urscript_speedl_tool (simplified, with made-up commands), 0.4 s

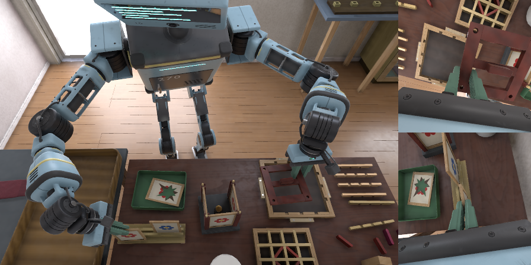R -239 784 198, 52 85 4, 7 0 -100, 4. L 310 704 350, 1 99 -14, -99 -1 -11, 21. Base. Camera 924, -1 81 59, 100 1 0

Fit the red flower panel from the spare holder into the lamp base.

right: speedl(in_tool([0.057, 0.000, -0.093, 0.00, 0.00, 0.00]), a=5)
right: rq_move(243)
left: speedl(in_tool([0.000, 0.000, 0.000, 0.00, 0.00, 0.00]), a=5)
left: rq_move(255)
set_base([0.000, 0.000, 0.000])
